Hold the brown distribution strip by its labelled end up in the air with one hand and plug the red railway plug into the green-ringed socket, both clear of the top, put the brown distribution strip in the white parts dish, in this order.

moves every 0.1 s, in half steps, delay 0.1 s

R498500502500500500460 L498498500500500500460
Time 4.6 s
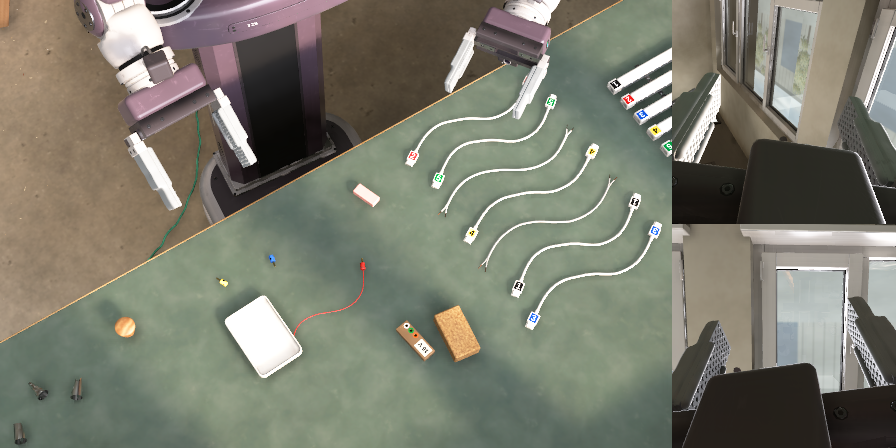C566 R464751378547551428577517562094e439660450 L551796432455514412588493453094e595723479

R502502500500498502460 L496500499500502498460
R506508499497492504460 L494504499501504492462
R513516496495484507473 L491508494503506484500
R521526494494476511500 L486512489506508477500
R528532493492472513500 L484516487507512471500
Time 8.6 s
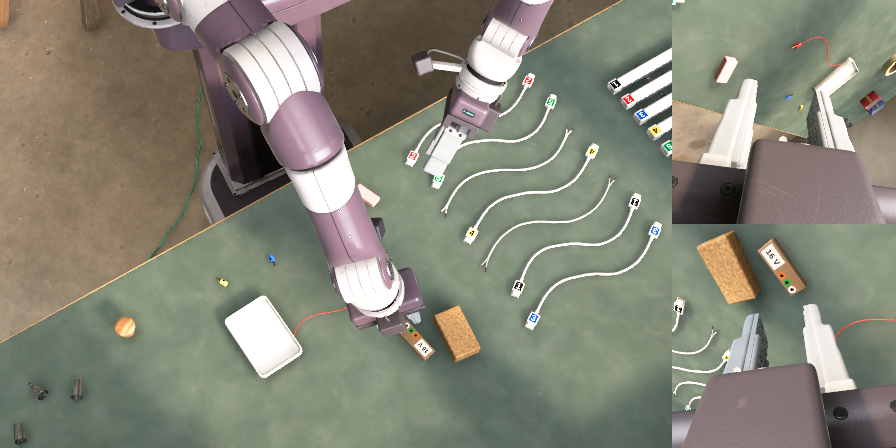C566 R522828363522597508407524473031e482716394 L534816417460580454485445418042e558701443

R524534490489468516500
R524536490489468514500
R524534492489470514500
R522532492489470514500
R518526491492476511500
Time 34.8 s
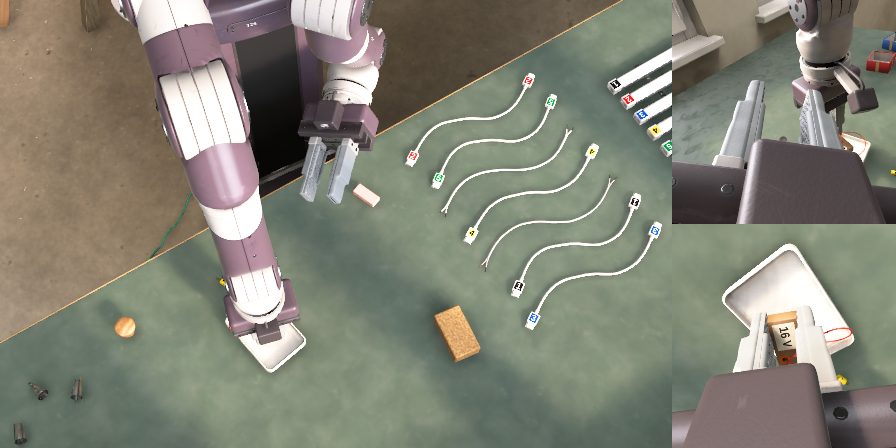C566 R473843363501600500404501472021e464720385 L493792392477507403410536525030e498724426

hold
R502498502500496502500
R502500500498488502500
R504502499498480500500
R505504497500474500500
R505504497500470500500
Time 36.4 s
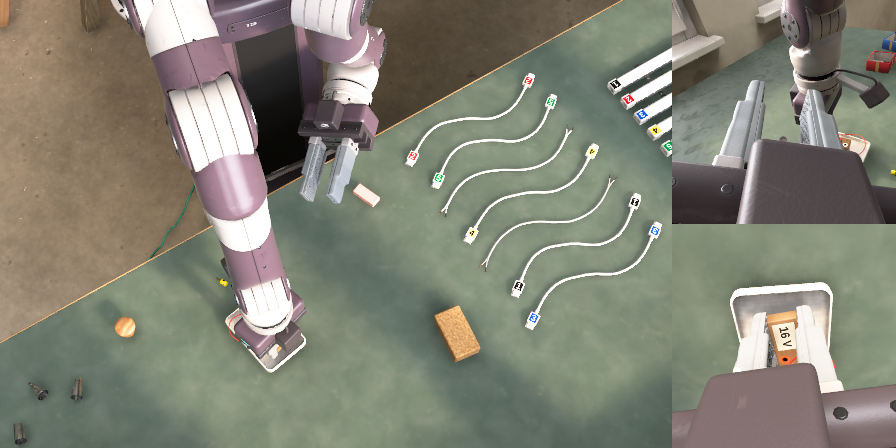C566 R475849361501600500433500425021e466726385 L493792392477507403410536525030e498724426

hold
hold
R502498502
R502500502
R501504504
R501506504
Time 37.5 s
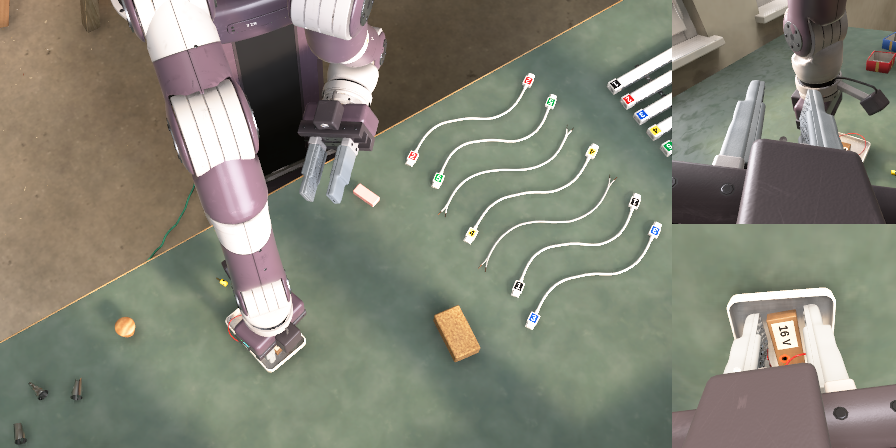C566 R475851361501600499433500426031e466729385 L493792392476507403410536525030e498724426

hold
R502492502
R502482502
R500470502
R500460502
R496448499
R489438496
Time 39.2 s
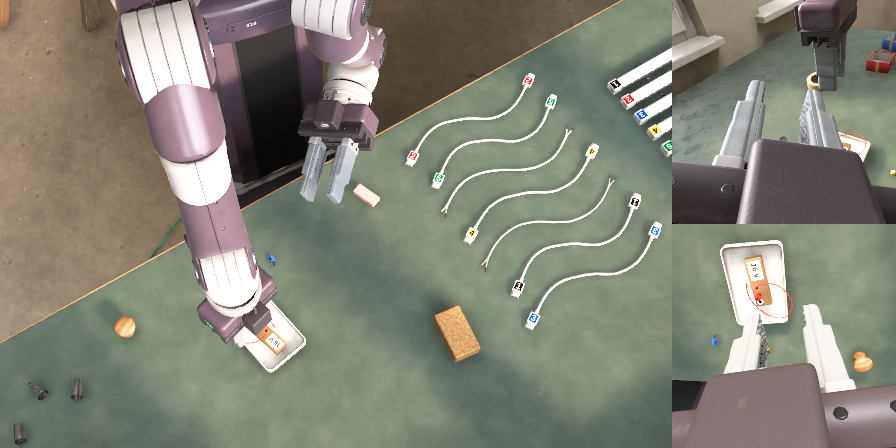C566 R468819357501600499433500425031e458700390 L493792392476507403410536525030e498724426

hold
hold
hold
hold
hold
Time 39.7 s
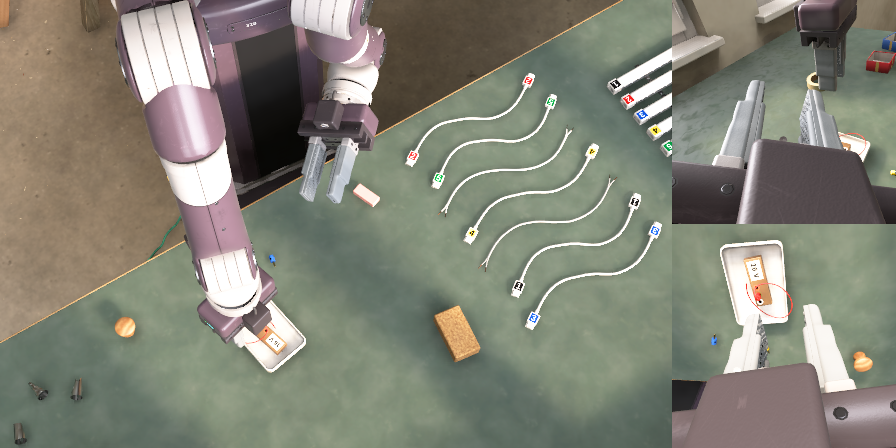C566 R468819357501600499433500425031e458700390 L493792392476507403410536525030e498724426

hold
hold
hold
hold
hold
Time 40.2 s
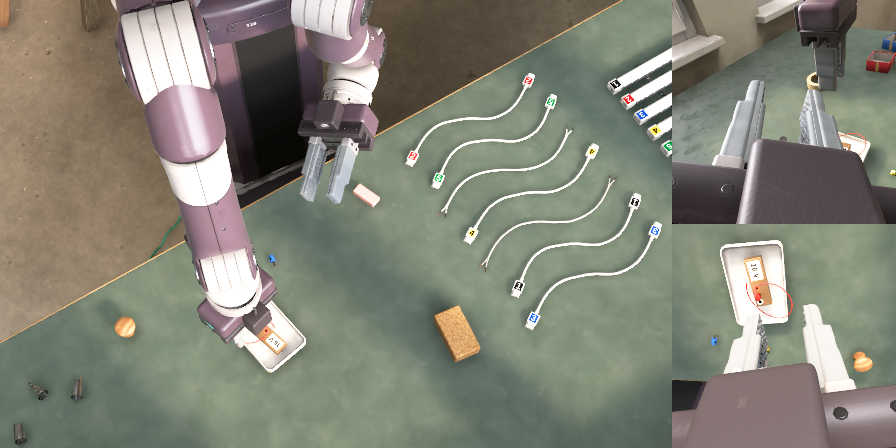C566 R468819357501600499433500425031e458700390 L493792392476507403410536525030e498724426

done
